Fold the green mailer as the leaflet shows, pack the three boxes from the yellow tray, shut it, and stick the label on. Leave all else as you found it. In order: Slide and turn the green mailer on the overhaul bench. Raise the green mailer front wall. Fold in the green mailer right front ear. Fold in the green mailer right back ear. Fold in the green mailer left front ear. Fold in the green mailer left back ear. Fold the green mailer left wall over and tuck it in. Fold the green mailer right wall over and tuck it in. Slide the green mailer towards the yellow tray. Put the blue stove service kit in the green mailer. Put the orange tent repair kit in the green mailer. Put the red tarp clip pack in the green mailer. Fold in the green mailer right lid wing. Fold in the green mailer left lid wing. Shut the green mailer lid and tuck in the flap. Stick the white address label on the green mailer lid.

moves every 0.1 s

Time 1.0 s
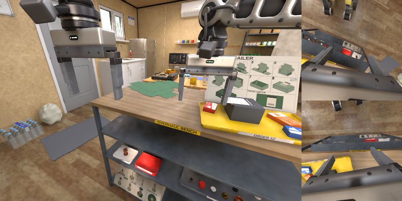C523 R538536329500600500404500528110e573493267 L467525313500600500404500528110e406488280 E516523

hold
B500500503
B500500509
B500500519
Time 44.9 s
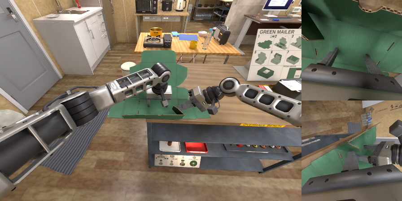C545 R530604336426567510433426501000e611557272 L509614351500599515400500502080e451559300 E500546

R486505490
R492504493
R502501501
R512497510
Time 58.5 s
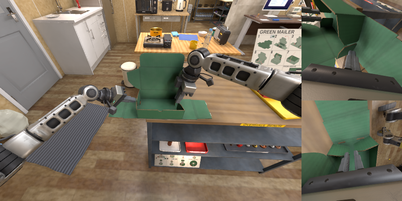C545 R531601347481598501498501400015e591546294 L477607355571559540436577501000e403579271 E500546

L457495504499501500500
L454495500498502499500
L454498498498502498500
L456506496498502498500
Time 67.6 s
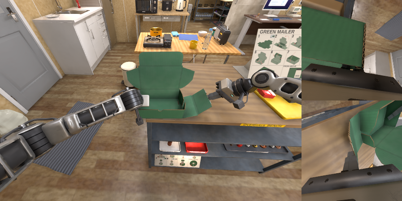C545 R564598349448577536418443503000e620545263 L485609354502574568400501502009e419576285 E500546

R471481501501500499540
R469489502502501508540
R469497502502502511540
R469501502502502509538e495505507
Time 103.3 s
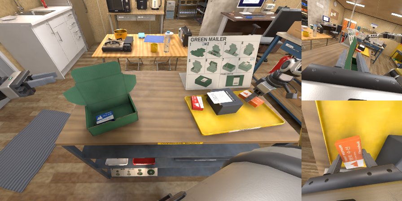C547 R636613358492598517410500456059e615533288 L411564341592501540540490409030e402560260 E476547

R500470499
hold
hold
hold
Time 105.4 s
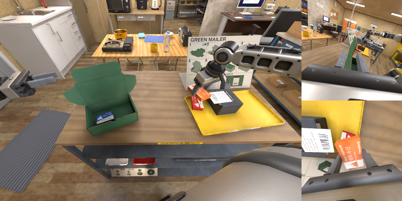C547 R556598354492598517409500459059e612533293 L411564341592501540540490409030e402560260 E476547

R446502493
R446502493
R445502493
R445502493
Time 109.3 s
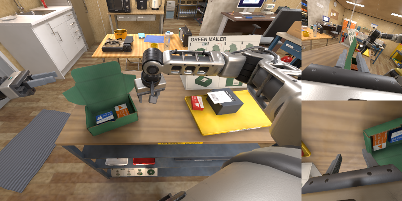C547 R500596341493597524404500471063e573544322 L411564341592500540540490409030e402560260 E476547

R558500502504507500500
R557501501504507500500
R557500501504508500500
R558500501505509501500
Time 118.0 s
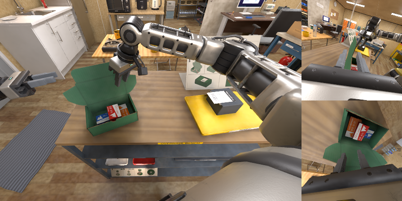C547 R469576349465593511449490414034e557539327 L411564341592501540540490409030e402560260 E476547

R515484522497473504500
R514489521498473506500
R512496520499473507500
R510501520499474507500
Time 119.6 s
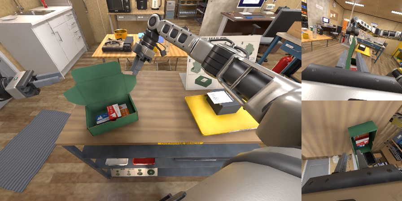C547 R478579367450582473540494409030e552543326 L417564341592500540540496409027e404567257 E476547

R485525489 L541499511
R485524492 L531501512501500500500
R493512496 L514501507
R499502499
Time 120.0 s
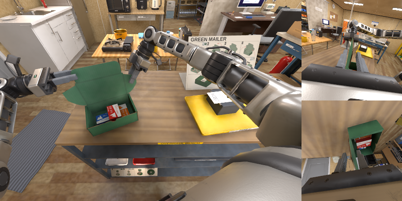C547 R474587363448582474540496409030e552547325 L429564344591500541541499409027e410572257 E476547

hold
R500500501500500500470 L500500500500500500473
hold
hold
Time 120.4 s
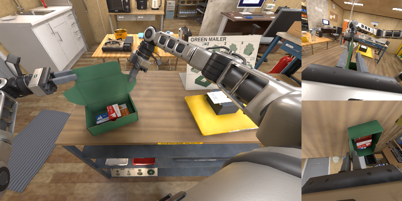C547 R474587363448582474540496408003e552547325 L429564344591500541541499409027e410572257 E476547

hold
hold
hold
hold
R500499499
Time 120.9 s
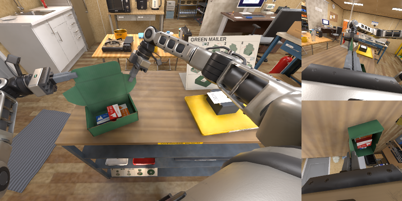C547 R474587363448582474540496409002e552547325 L429564344591500540540499409002e410572257 E476547

hold
L500500500500500500500
hold
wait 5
R500499499501500500500 L503501493515500507500
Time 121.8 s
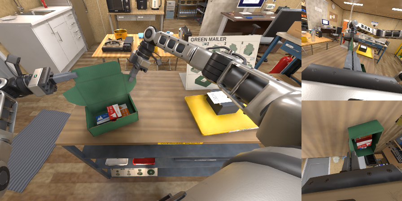C547 R474587363448582474540496408002e552547325 L429564344592500540540499408002e410572257 E476547

R500499498502500501500 L506502487530500513500
R500499498502500501500 L507504485536500516500
R500500498501500501500 L506506488536500516500
R500500499 L505508490536500516500
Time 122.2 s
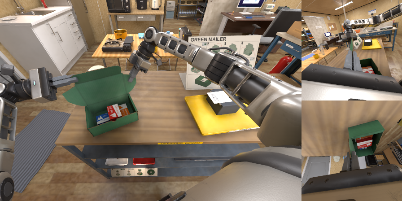C547 R474587363447582477540500408002e554548325 L431565339592500540535549420002e411578252 E476547

L505509491536500516500e502510490
L504511492536500516500
L503512493536500516500
L503513495536500516500
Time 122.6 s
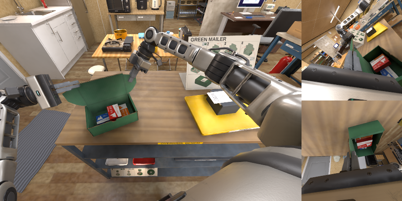C547 R474587363447582477540500408002e554548325 L433569335592500540519588457002e412582249 E476547

L502514497536500516500
L501514499536500516500
L500514500536500516500
L500514502536500516500
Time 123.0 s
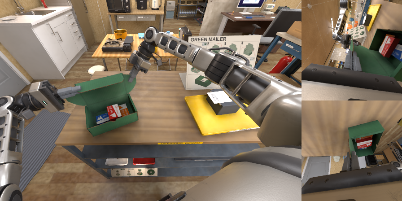C547 R474587363447582477540500408002e554548325 L433575334592500540497600508002e414584248 E476547

L499513504536500516500
L498512506535500516500
L498512507535499516500
L497510508536499516500
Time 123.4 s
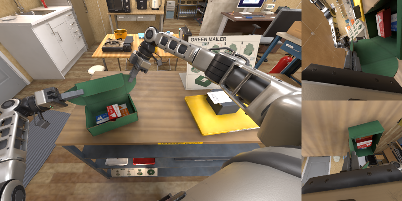C547 R474587363447582477540500408002e554548325 L433580336592500540476579556002e415583250 E476547

L497509509534500515510
L497505505520500509500
L496501499503499502500
L486498489484499494500
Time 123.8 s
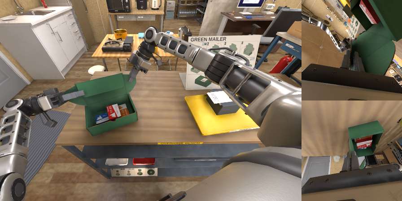C547 R474587363447582477540500408002e554548325 L431582338592500540467556576012e415581252 E476547

L474494480475500491500
L474491475487502504500
L482489477505504520518
L487488484514507528500
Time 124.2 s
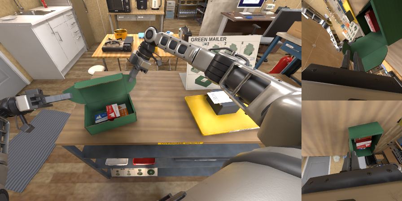C547 R474587363447582477540500408002e554548325 L422578329592512538464565567016e408581247 E476547

L486488490514509531500
L485488498513510531500
L485490505512510531500
L486494511509511532500
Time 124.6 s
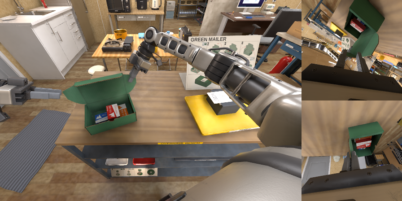C547 R474587363447582477540500408002e554548325 L416574328583546531453530583030e400572249 E476547

L487499514506511533500
L490506516503510533500
L493513517501509531500
L502519514500505520500
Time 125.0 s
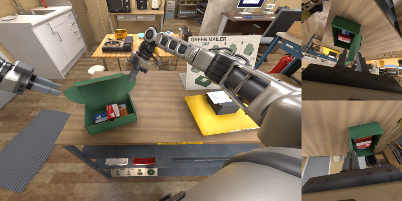C547 R474587363447582477540500408002e554548325 L411576334558578523459503591030e399560257 E476547

L511522510
L515524507
L515522506
L509514504
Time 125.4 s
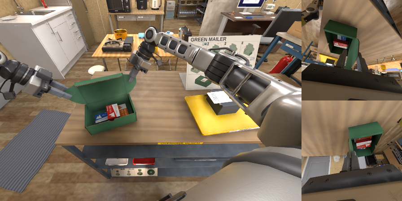C547 R474587363447582477540500408002e554548325 L417586338553582523460500592030e402563258 E476547

L503505501500500500470
hold
hold
hold
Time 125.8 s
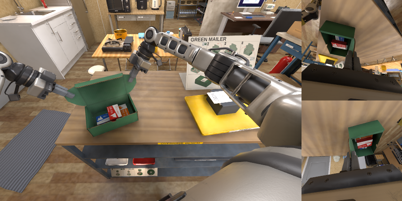C547 R474587363447582477540500408002e554548325 L418587338553582523460500592002e402564258 E476547

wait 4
L500499500
hold
hold
R501500497501515499500 L502499497500485500500
R502500494501531499500 L504500494500469500500
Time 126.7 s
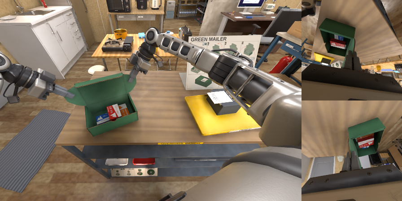C547 R474587362445582485526500403002e557548324 L418587337548582530447500585002e402566256 E476547

R503500490500538499500 L507500492500462500500
R501500490500538499500 L507499493500462500500
R499501491499537499500e518496496 L507500496500462500500
R498501491499537500500 L507500497500463500500
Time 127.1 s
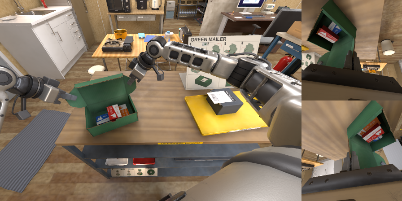C547 R474587358445582517471500404002e570549322 L421587335524582552410500543002e403578245 E476547

R497500492499538499500 L508500498500463500500
R495500493499538499500 L508500499499462499500
R494500494499538500500 L509500500499463499500
R494500494500538500500 L509500501500463500500
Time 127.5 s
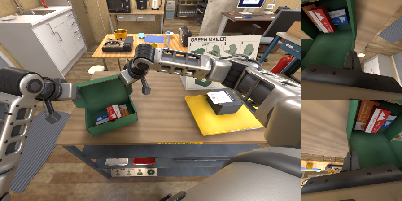C547 R472587355462582544425500434002e566551323 L424587334493582557401500489002e410583245 E476547

R494501494501537501500 L509501500502464500500
R494502494503533502500 L509502499504467501500
R499504492508520505500e485508499 L507504496510481503500
R504505490514506507500 L505506492515495506500
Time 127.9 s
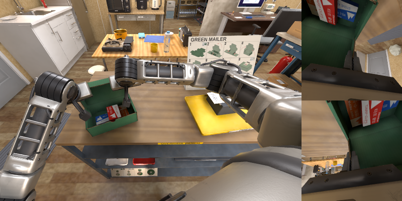C547 R471588352477575563406499467002e554554323 L427588333469575559412501453002e420586248 E476547

R506507488519498508500 L505507488518503509500
R506509488520496508500 L504509487519504510500
R506510490519497508500 L504510488519502510500
R505510490518499507500 L504510490517500508500
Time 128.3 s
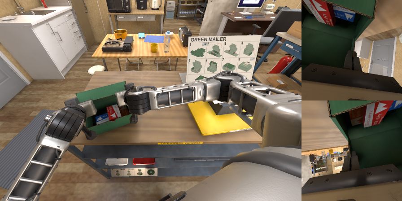C547 R473591347467551580407499462002e562561320 L429591328464551578410502457002e416594231 E476547

R505511491517500507500 L504510492517500508500
R504511492516500508500e504515491 L503510492516500508500e499506470
R503511493515500507500 L503509493515500507500e500504475
R502510495513500506500 L502509495513500506500e503503480
